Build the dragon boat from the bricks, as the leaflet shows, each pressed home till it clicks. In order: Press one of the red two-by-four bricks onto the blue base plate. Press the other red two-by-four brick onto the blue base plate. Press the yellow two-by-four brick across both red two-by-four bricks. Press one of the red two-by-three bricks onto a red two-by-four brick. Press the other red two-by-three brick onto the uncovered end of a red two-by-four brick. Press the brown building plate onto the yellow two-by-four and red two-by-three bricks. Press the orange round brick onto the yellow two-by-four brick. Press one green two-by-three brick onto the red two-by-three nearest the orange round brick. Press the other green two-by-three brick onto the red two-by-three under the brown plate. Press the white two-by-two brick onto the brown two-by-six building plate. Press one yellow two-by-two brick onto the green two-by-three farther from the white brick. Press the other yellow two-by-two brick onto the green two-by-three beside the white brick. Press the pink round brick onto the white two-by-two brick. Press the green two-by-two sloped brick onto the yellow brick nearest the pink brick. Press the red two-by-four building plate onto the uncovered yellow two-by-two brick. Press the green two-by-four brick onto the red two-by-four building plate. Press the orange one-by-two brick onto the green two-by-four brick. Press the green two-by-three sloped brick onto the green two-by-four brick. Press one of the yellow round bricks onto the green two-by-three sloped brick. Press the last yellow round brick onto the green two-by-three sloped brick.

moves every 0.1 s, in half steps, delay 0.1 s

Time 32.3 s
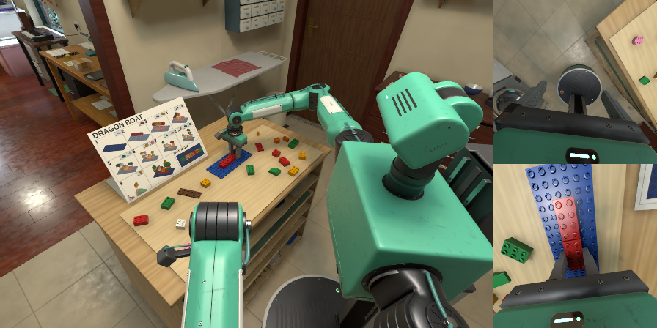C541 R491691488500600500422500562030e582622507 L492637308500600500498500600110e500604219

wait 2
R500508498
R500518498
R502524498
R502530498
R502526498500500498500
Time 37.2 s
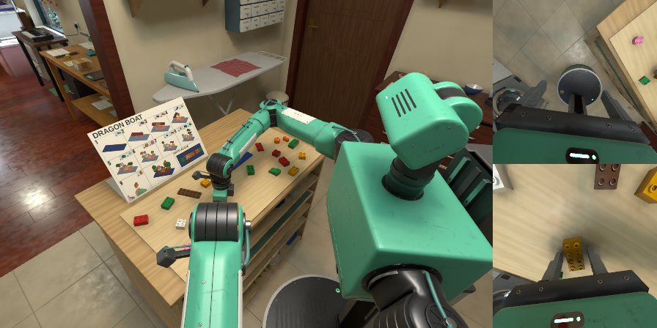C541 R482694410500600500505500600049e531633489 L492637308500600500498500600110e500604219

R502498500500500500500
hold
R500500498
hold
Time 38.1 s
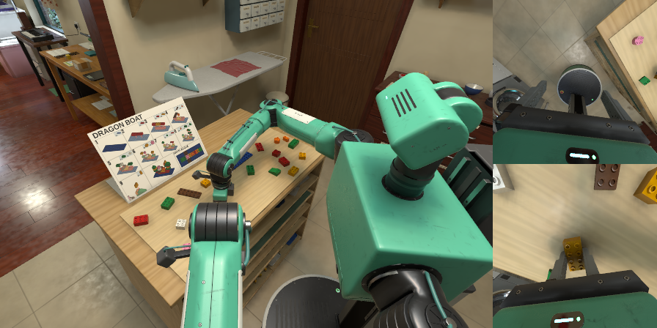C541 R482692410500600500504500600030e532632489 L492638308500600500498500600110e500604219

R507476577500470500500
R506480591500468500500
R506484593500466500500
R506486591502466500500
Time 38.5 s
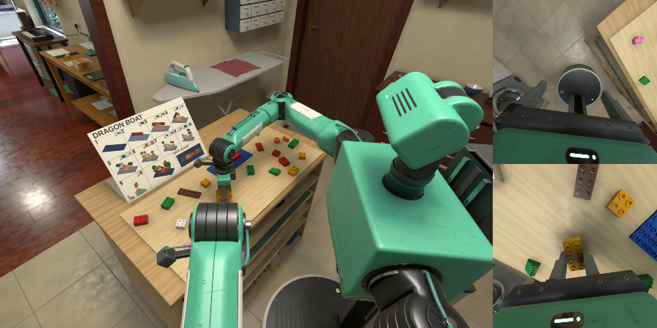C541 R483687425500600499484500599030e543627496 L492637308500600500498500600110e500604219

R506486591502466500500
R506486591500466500500
R506486591500466500500
R506486591502466500500
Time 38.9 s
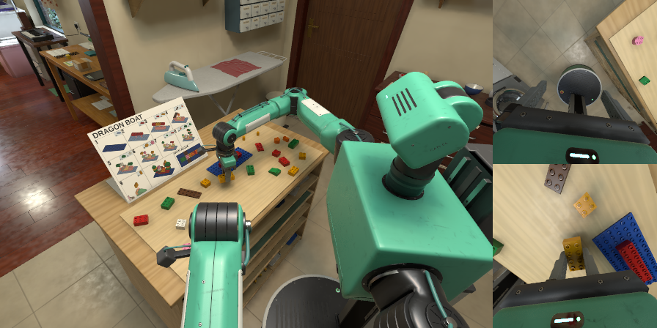C541 R484684446500600499459501591030e558625502 L492637308500600500498500600110e500604219

R506486591502466500500
R506486591502466500500
R507486589500468500500
R506492581500470500500
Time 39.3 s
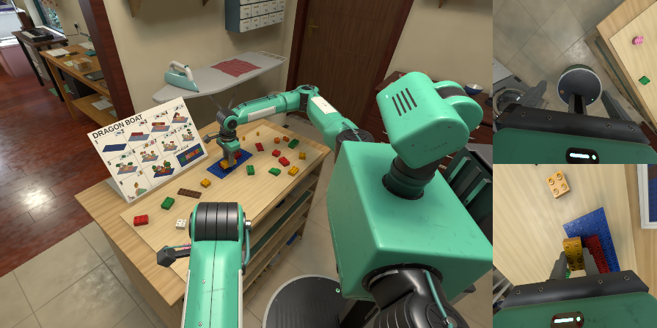C541 R486681467500600500436500577030e570623505 L492637308500600500498500600110e500604219

R507500569502472500500
R504512540502482500500
R503522515502492500500
R502522502
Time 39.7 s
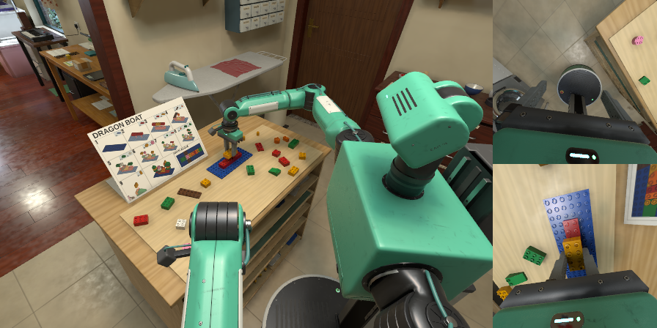C541 R487682482500600500423500563030e576622506 L492637308500600500498500600110e500604219

R500516498500498502500
R500510498
R502506498
hold
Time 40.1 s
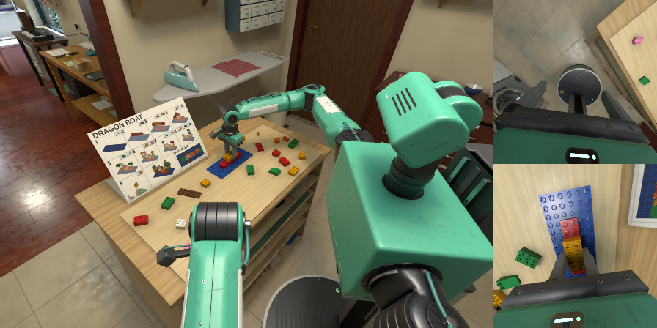C541 R487686482500600500422500562030e576623506 L492637308500600500498500600110e500604219

hold
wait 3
R501502496500502500500
hold
R501502494e494494501
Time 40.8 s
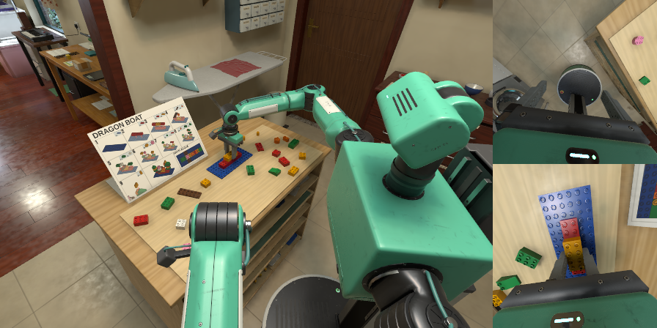C541 R487686482500600500422500562030e576623506 L492637308500600500498500600110e500604219

R501504494
R501516496
R502528498
R502528498
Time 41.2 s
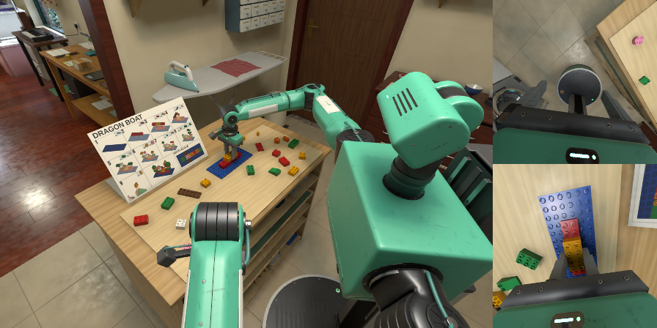C541 R486687482500600500422499563030e576622506 L492637308500600500498500600110e500604219

hold
hold
hold
R502514498
R502504500498500500515
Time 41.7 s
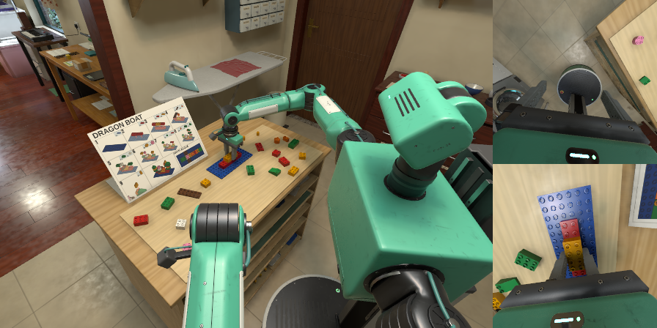C541 R486687482499600500422499563030e576622506 L492637308500600500498500600110e500604219

R502502500498500500513
hold
hold
R503490496
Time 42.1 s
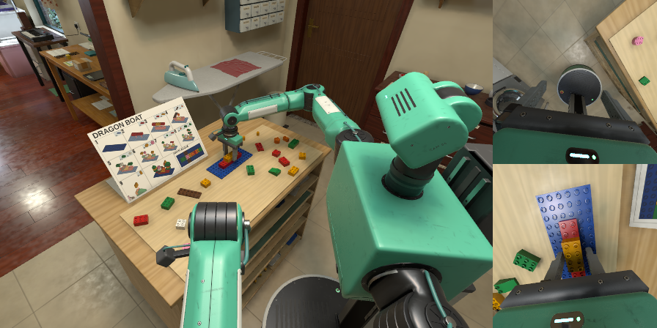C541 R486688482500600500422500563043e576622506 L492637308500600500498500600110e500604219

R502472498
R499454496502500500506
R482446476502506500500
R464450454500510500500
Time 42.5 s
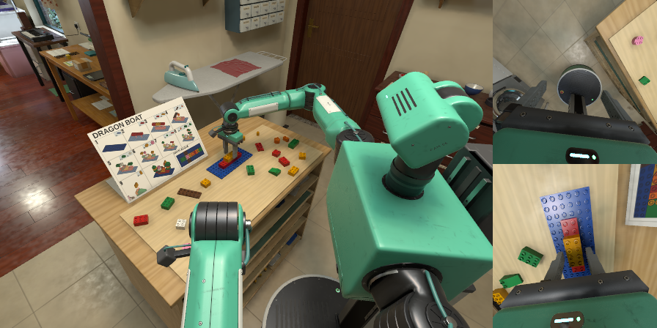C541 R486683482499600500422499563049e576621506 L492637308500600500498500600110e500604219

R448472435500514498500
R438494422500516498500
R434504420500516500500e405506473
R434504420500516500500e410502470
